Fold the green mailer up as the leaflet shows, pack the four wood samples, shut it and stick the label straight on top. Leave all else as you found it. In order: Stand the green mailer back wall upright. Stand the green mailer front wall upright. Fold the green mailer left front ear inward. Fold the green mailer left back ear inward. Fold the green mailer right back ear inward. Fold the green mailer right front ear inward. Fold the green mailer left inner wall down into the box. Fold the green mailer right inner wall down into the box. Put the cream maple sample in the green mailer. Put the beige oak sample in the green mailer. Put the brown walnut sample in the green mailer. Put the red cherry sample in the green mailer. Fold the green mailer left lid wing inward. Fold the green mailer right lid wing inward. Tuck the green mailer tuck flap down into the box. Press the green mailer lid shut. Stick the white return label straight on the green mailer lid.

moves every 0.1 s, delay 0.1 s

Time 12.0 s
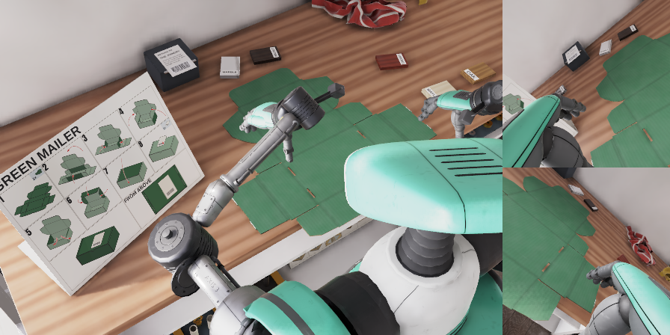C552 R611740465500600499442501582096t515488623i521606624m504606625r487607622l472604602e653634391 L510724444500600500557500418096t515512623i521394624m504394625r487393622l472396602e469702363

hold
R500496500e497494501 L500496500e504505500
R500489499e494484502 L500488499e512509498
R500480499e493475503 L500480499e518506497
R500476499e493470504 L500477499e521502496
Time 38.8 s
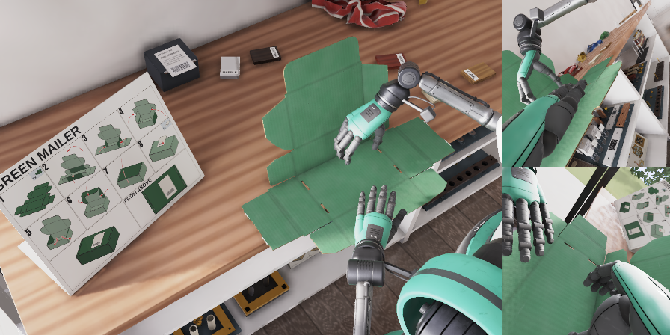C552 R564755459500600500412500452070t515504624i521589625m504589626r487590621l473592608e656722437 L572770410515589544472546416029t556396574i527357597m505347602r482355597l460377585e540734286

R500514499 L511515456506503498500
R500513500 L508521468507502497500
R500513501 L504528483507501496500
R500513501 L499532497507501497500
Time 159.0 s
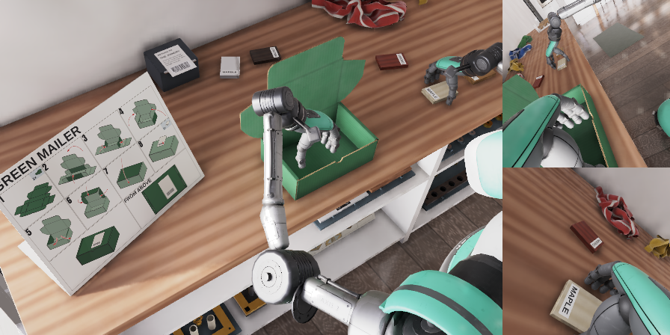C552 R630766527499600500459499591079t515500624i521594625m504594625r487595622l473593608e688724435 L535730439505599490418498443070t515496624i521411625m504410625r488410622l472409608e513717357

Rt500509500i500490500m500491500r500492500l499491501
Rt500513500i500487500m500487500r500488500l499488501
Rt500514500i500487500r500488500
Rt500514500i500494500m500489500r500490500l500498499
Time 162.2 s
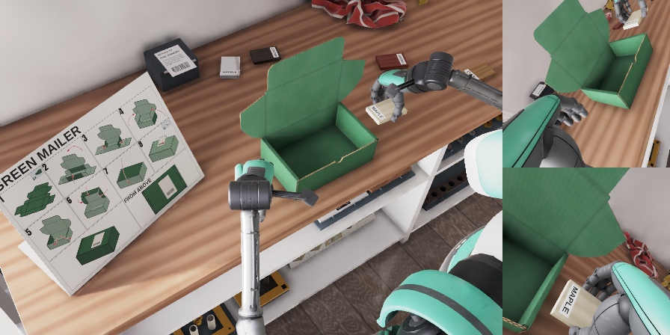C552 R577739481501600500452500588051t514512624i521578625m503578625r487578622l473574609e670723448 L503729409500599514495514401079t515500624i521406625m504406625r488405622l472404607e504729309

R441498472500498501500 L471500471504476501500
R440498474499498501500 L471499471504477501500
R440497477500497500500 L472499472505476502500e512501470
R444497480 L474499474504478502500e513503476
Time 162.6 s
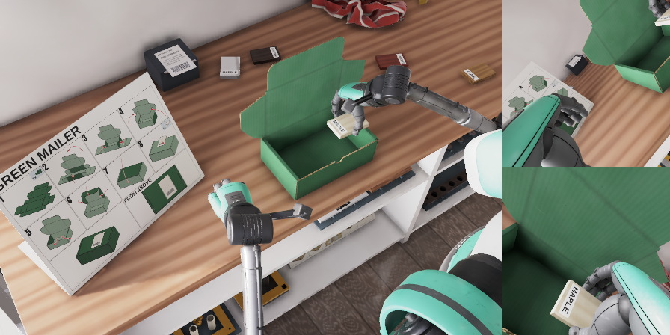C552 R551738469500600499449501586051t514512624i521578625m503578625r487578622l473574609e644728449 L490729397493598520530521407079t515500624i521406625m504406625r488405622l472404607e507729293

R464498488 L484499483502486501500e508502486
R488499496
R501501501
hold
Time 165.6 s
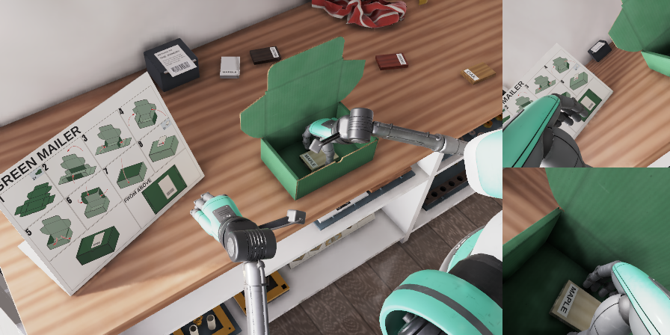C552 R539762465500600500448500585070t515503624i521587625m505590625r487587622l473588609e635736443 L484729391488597521545524414079t515500624i521406625m504406625r488405622l472404607e511729286

R500446500l500502500e486482512
R500449499l500502499
R500467500
R500488500
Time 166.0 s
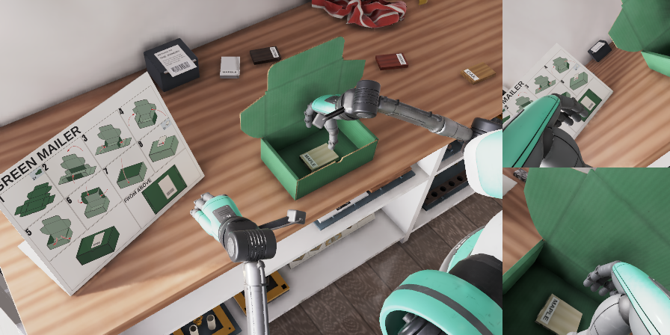C552 R539741465500600500448500585070t516504624i521589625m504589625r487590622l473590609e630729447 L484729391488597521545524414079t515500624i521406625m504406625r488405622l472404607e511729286

Rl499503499
hold
R504500501t499497500i500503500m500503500r500503500l499506498
R524501509t499495500i500505500m500505500r500505500l499507497
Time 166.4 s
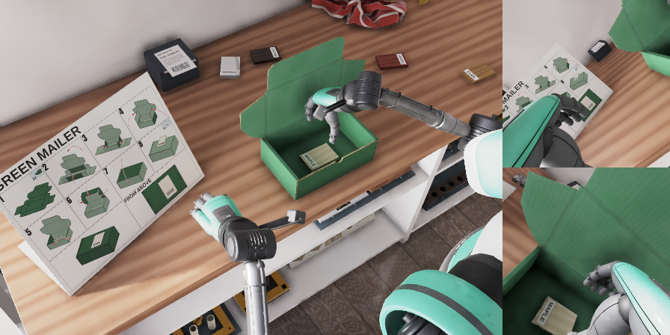C552 R539738465500600500448500585070t516504624i521589625m504589625r487590622l473589609e629727448 L484729391488597521545524414079t515500624i521406625m504406625r488405622l472404607e511729286

R547502519
R559502524500501500500t500498500
R560501525
R558501526
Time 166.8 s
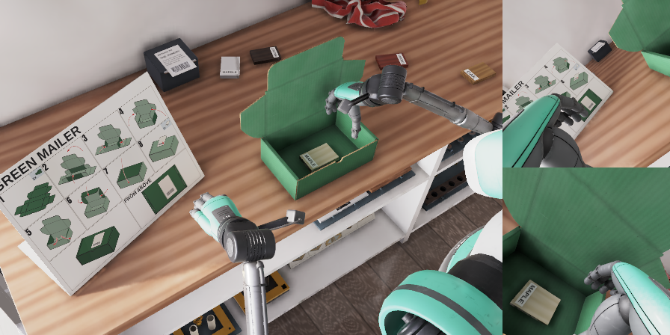C552 R556738472500600500448500586080t515499624i521594625m504594625r487594622l473592608e645728449 L484729391488597521545524414079t515500624i521406625m504406625r488405622l472404607e511729286

R556501526e560484496
R556502528500501499500
R556502530
R556502531499502500500
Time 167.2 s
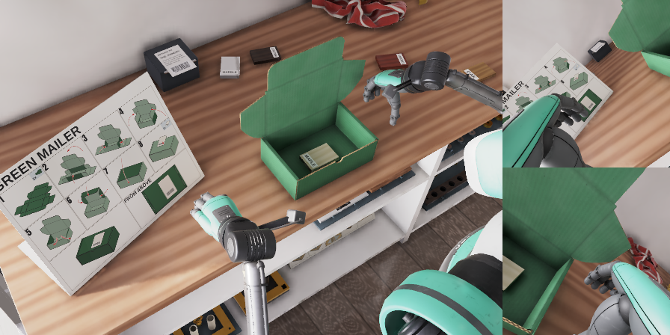C552 R580739484500600500449500586080t515499624i521594625m504594625r487594622l473592608e671722447 L484729391488597521545524414079t515500624i521406625m504406625r488405622l472404607e511729286

R554501531e544477482
R553500533e532490480
R553501534
R553502536501501499500
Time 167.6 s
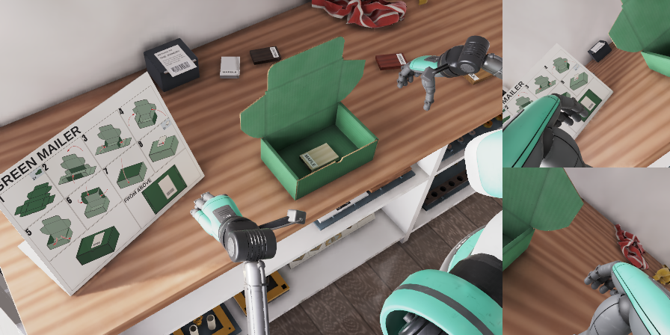C552 R603739497499600499450500587080t515499624i521594625m504594625r487594622l473592608e689714440 L484729391488597521545524414079t515500624i521406625m504406625r488405622l472404607e511729286

R553502537501502499500
R552502538
R550502539
R549501540500501499500
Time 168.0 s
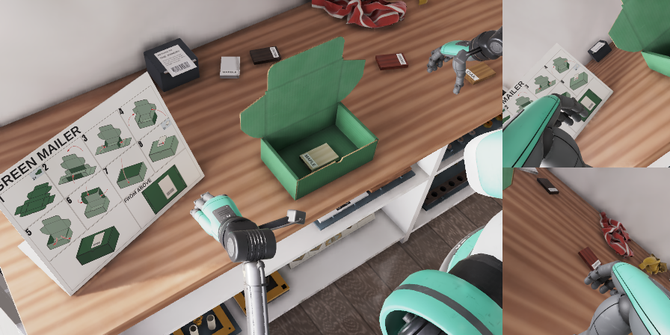C552 R625740513500600500451500587080t515499624i521594625m504594625r487594622l473592608e693718434 L484729391488597521545524414079t515500624i521406625m504406625r488405622l472404607e511729286

R548501540
R547501541501501500500
R545502542500501500500
R541501541
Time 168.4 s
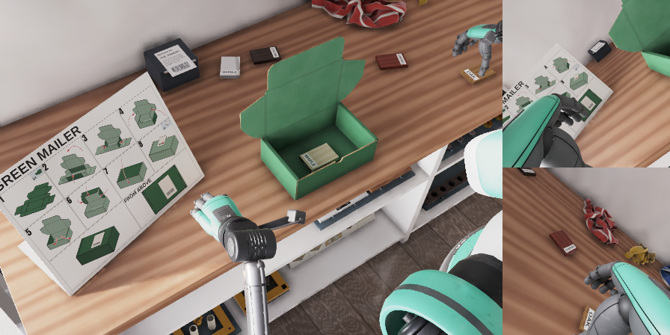C552 R646741530500600499452500588080t515499624i521594625m504594625r487594622l473592608e693715437 L484729391488597521545524414079t515500624i521406625m504406625r488405622l472404607e511729286

R538501539501501499500
R528501528e492481514
R513499513501501500500
R503499502
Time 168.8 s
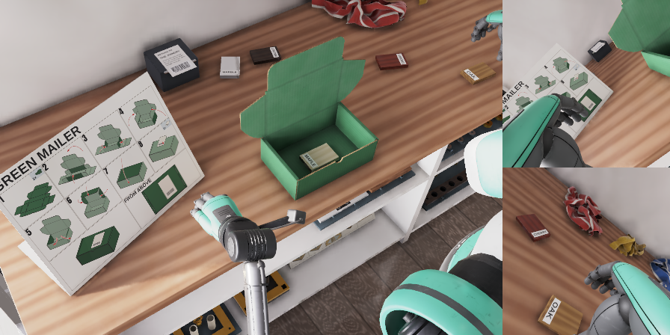C552 R662742546500600499453501588080t515499624i521594625m504594625r487594622l473592608e689705444 L484729391488597521545524414079t515500624i521406625m504406625r488405622l472404607e511729286

hold
hold
R499503500
R499518500
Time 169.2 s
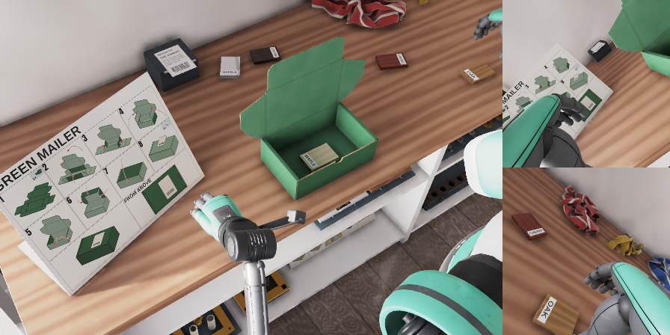C552 R663742546500600500453500588080t515499624i521594625m504594625r487594622l473592608e689705445 L484729391488597521545524414079t515500624i521406625m504406625r488405622l472404607e511729286

R498533500
R498540499500499499500
R498537500
R499529500
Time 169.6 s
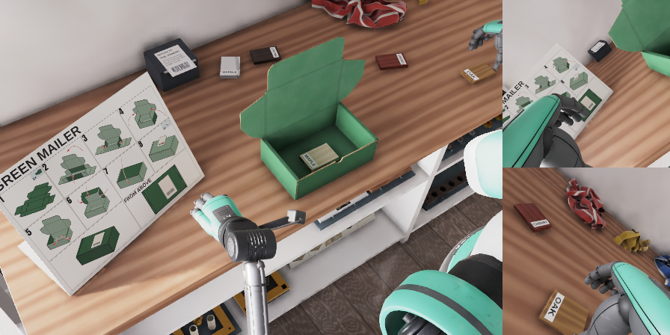C552 R662753546500600500453500588080t515499624i521594625m504594625r487594622l473592608e688710444 L484729391488597521545524414079t515500624i521406625m504406625r488405622l472404607e511729286

R500521500
R500518499
R500517499
R500511500
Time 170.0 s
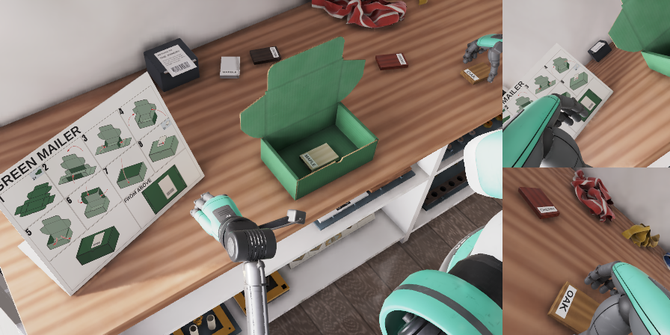C552 R662764546501600500453500588080t515499624i521594625m504594625r487594622l473592608e686714443 L484729391488597521545524414079t515500624i521406625m504406625r488405622l472404607e511729286

hold
Rm499501501
Rt500502500i500498500m499497501r500498500l500496501
Rt500508500i500492500m500491501r500492500l500490501
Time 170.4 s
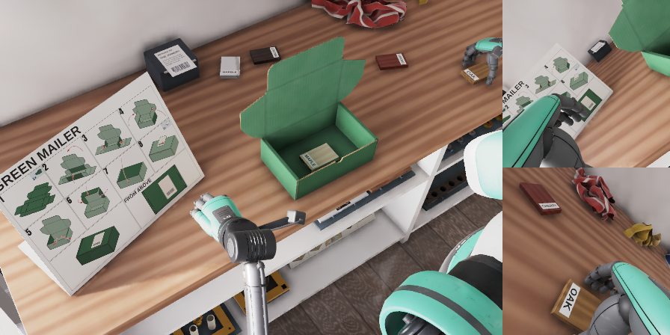C552 R662766546501600501453500588079t515499624i521594625m504593625r487594622l473592608e685715443 L484729391488597521545524414079t515500624i521406625m504406625r488405622l472404607e511729286

Rt500512500i500488500m500488500r500489500l499488501
R501504499499500500500t500512500i500488500m500488500r500489500
Rt500512500i500490500m500488500r500490500l499499499
Rt500511500i500495500m500495500r500495500l500500499
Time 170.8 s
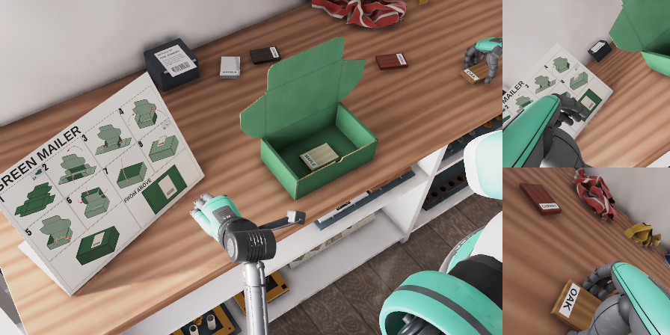C552 R662766546500600501452500588060t515507624i521583625m504582625r487582622l472579610e685715443 L484729391488597521545524414079t515500624i521406625m504406625r488405622l472404607e511729286

R500504500t500504500i500495500m500496500r500496500
Ri500498500m500499500r500495500l500496500
Rt501510499i500494499m500497499
Rt501519498i500491499m500496499r501498499
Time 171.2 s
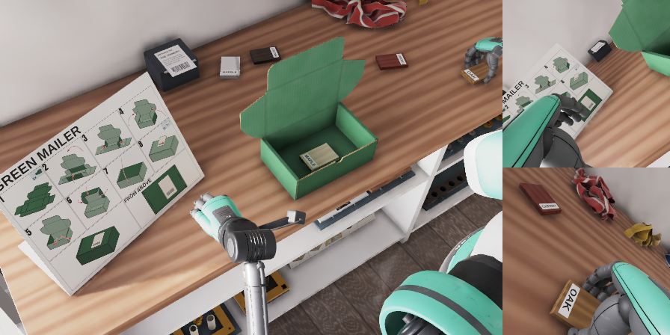C552 R662766546500600500453500588054t515510624i521579626m504578625r487577622l472577609e685715443 L484729391488597521545524414079t515500624i521406625m504406625r488405622l472404607e511729286

R500502500t501522498i500490499m500495499r501497499
R500494500t501523497i500489499m500493499l500499500
R500483500r500497500l500498500
R500467500i500488498m500492499
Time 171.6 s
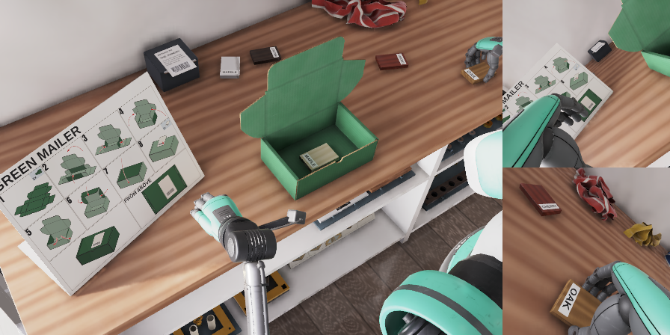C552 R662764546500600500453500588051t515512624i521578625m504578625r488577622l472575609e685715443 L484729391488597521545524414079t515500624i521406625m504406625r488405622l472404607e511729286

R500456499
R500451499
R500455499
R500472500
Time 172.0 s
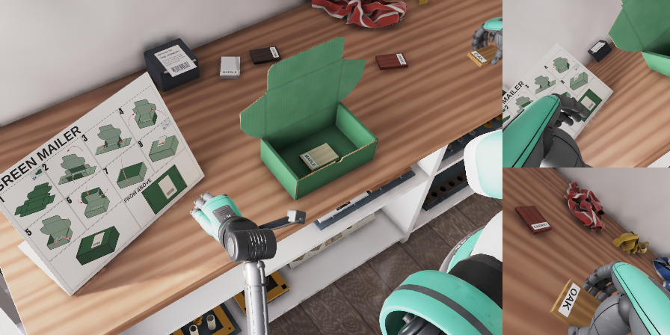C552 R662746546500600500453500588051t515512625i521578625m504577625r487577622l472574609e688708444 L484729391488597521545524414079t515500624i521406625m504406625r488405622l472404607e511729286

hold
R500500500
hold
R497499498e503497497
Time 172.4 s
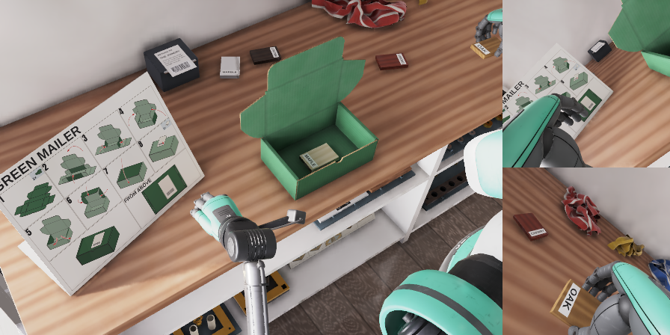C552 R662742546500600500453500588051t515512625i521578625m504577625r487577622l472574609e689706444 L484729391488597521545524414079t515500624i521406625m504406625r488405622l472404607e511729286

R478499486e508502492
R458498473500499500500e510511486
R449498466
R448497465
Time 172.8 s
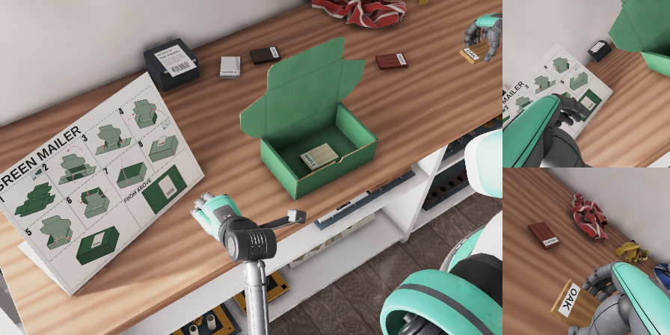C552 R650741539500600500452500588051t515512625i521578625m504577625r487577622l472574609e691707442 L484729391488597521545524414079t515500624i521406625m504406625r488405622l472404607e511729286

R448498465
R448498466500499501500
R448498466
R448498466499499500500e497492507
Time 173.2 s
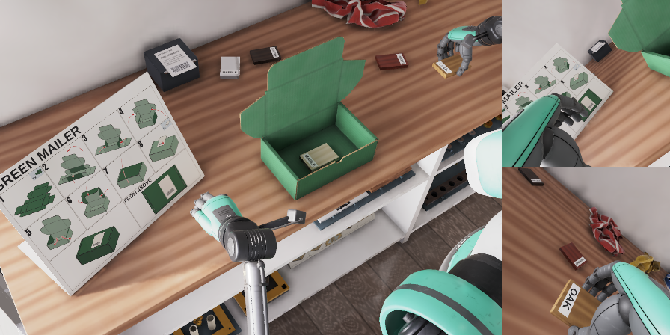C552 R628741524500600501451500587051t515512625i521578625m504577625r487577622l472574609e692711439 L484729391488597521545524414079t515500624i521406625m504406625r488405622l472404607e511729286

R448498466499499500500
R448498466t499522496
R448498466500499501500
R448498466
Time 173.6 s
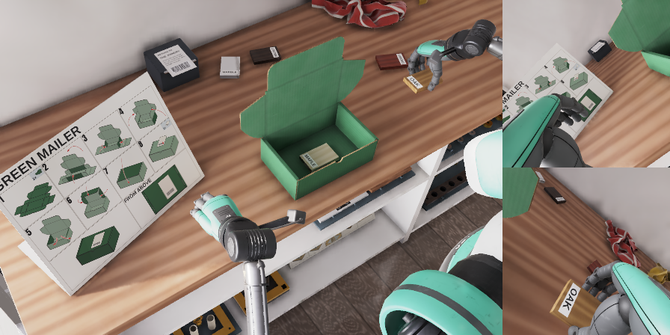C552 R606740509501600500451500587051t515512624i521578625m504577625r487577622l472574609e690708443 L484729391488597521545524414079t515500624i521406625m504406625r488405622l472404607e511729286

R448498466
R447497466499499501500
R447498466
R448498466500499500500
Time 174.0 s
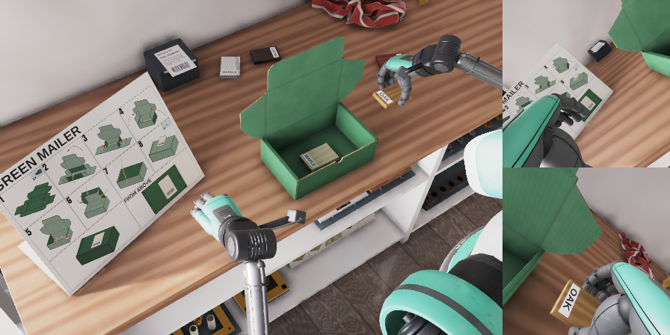C552 R583739494500600500450500586051t514512624i521578625m504577625r487577622l472574609e676716448 L484729391488597521545524414079t515500624i521406625m504406625r488405622l472404607e511729286

R448498466500499500500
R448498466
R448498466500499500500
R448498466
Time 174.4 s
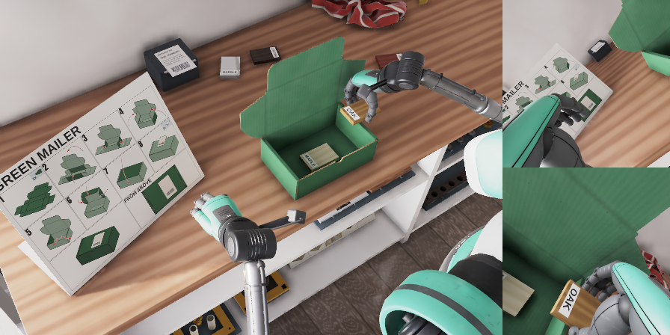C552 R561738480500600500449500586051t514512624i521578625m504577625r487577622l472574609e654724451 L484729391488597521545524414079t515500624i521406625m504406625r488405622l472404607e511729286

R448498466
R452498468500499501500
R470498479
R490499492
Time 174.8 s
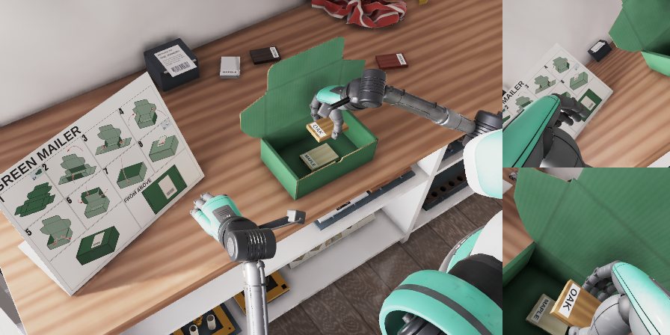C552 R540738466500600500448500585051t514512624i521578625m504577625r487577622l472574609e632726449 L484729391488597521545524414079t515500624i521406625m504406625r488405622l472404607e511729286

hold
Rt501522497
hold
hold
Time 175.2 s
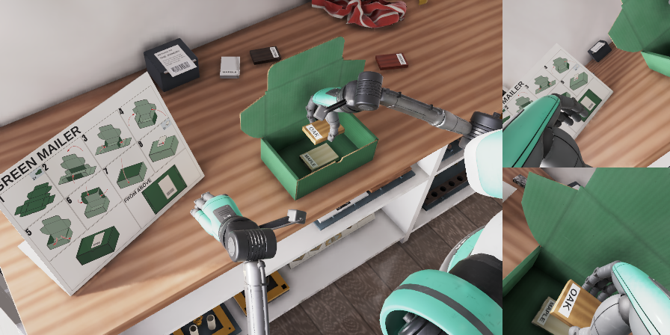C552 R539738465500600500448500585051t515512624i521578625m504577625r487577622l472574609e629727449 L484729391488597521545524414079t515500624i521406625m504406625r488405622l472404607e511729286

R500519500
R500538501
R501548501500500499500
R501544500e512511493
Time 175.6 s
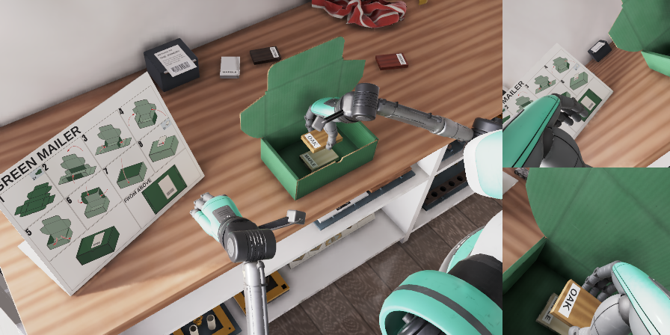C552 R539748465500600500448500585051t515512624i521578625m504577625r487577622l472574609e632730447 L484729391488597521545524414079t515500624i521406625m504406625r488405622l472404607e511729286

R500532499
R500518499
R500512500
R501510500t501516498i499492499m501494499
